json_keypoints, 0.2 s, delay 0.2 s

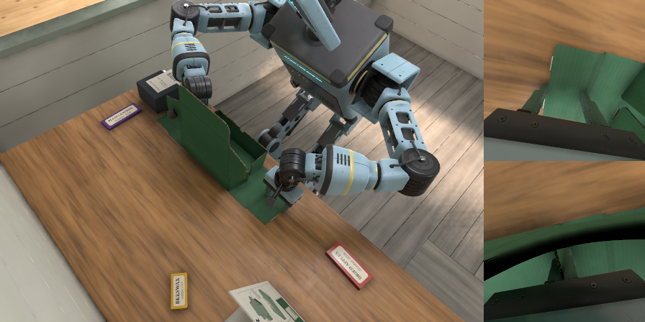R 568 -110 16, 11 0 -99, 1 -100 0, 2. L 536 251 15, 0 -8 -100, 3 -100 8, 62. Base. Camera 1019 525 939, -44 -40 -81, -73 68 7
{"right": {"points": [554.9, -110.7, 135.1, 568.1, -99.2, 15.8, 568.2, -121.6, 15.8]}, "left": {"points": [535.6, 260.3, 134.9, 536.6, 210.0, 18.5, 534.5, 291.7, 12.1]}, "base": [0.0, 0.0, 0.000]}

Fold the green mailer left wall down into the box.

{"right": {"points": [558.0, -111.0, 117.4, 568.0, -100.1, -2.1, 568.3, -120.1, -2.2]}, "left": {"points": [539.3, 252.4, 153.8, 540.5, 200.9, 38.3, 539.4, 280.3, 30.4]}, "base": [0.1, 0.1, 0.000]}
